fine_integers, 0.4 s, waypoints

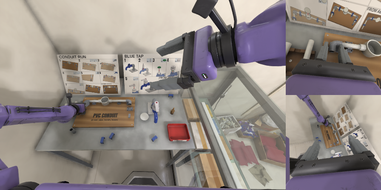R 371 -37 495, 37 73 -58, 91 -17 37, 94. L 579 424 25, 79 2 -61, 2 -100 -1, 34. Base. Camera 127 2 677, 64 2 -77, 2 -100 0
37084,-3694,49525,-18100,-18143,-12550,9400,57912,42449,2544,-28089,-224,-13715,3413,0,0,0

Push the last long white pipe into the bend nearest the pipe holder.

37087,-3720,49521,-18100,-18139,-12551,9400,56138,43487,6121,-28253,-64,-12867,3113,0,0,7
